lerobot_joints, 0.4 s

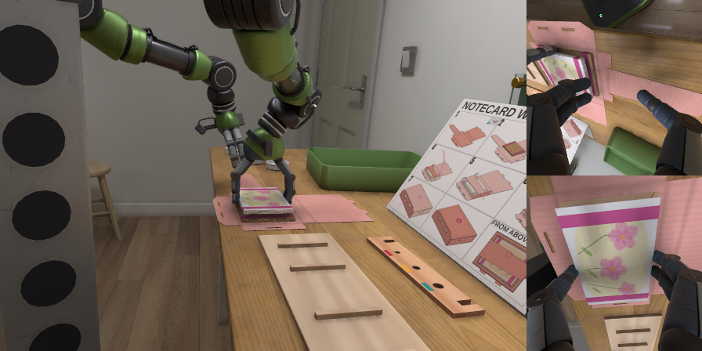R joints -32 3 67 33 -93 54, 333 5 31, 1 -1 -100, 89 -46 1, 100, tips 0 -59 146, 12 58 147, -12 58 147. L joints -3 -16 92 -11 -57 -108, 376 158 63, 2 -46 -89, 51 77 -39, 62, tips 0 41 141, 12 -39 142, -12 -39 142. Torso joints 816. Base. Camera -198 -629 307, 62 74 -26, 78 -63 5
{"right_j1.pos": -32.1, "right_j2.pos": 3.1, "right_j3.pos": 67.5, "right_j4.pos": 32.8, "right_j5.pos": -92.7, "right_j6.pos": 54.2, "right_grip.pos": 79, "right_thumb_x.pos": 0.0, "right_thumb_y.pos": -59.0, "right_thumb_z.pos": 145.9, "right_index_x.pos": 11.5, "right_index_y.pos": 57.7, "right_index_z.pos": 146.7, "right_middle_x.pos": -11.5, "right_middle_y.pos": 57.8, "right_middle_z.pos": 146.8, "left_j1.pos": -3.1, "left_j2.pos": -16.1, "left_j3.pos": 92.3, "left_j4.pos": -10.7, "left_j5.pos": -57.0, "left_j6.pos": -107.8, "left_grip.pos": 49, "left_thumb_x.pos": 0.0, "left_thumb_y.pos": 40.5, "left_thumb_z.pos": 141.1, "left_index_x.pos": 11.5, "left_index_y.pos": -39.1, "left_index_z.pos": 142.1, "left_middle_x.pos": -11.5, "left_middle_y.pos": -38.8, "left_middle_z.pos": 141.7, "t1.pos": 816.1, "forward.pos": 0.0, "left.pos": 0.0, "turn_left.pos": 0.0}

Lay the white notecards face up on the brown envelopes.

{"right_j1.pos": -32.1, "right_j2.pos": 3.0, "right_j3.pos": 67.5, "right_j4.pos": 32.8, "right_j5.pos": -92.7, "right_j6.pos": 54.2, "right_grip.pos": 67, "right_thumb_x.pos": 0.0, "right_thumb_y.pos": -43.1, "right_thumb_z.pos": 147.6, "right_index_x.pos": 11.5, "right_index_y.pos": 43.6, "right_index_z.pos": 147.7, "right_middle_x.pos": -11.5, "right_middle_y.pos": 46.7, "right_middle_z.pos": 147.8, "left_j1.pos": -14.2, "left_j2.pos": -18.5, "left_j3.pos": 91.8, "left_j4.pos": -14.8, "left_j5.pos": -56.6, "left_j6.pos": -94.7, "left_grip.pos": 43, "left_thumb_x.pos": 0.0, "left_thumb_y.pos": 35.6, "left_thumb_z.pos": 133.0, "left_index_x.pos": 11.5, "left_index_y.pos": -35.0, "left_index_z.pos": 134.1, "left_middle_x.pos": -11.5, "left_middle_y.pos": -34.8, "left_middle_z.pos": 133.7, "t1.pos": 816.1, "forward.pos": 0.2, "left.pos": 0.0, "turn_left.pos": 0.0}
